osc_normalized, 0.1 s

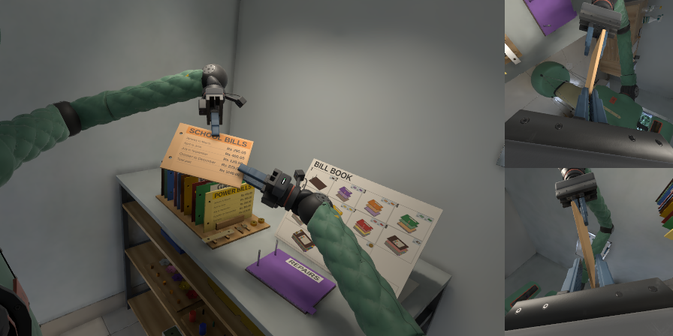R 661 109 298, -45 85 28, 41 47 -78, 25. L 656 227 370, -42 -67 -62, -41 -47 78, 4. Base. Camera 139 -436 605, 67 65 -36, 72 -68 10

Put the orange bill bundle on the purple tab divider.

[0.000, 0.000, 0.000, 0.000, 0.000, 0.000, 1.00, 0.000, 0.000, 0.000, 0.000, 0.000, 0.000, 1.00, 0.000, 0.000, 0.000]
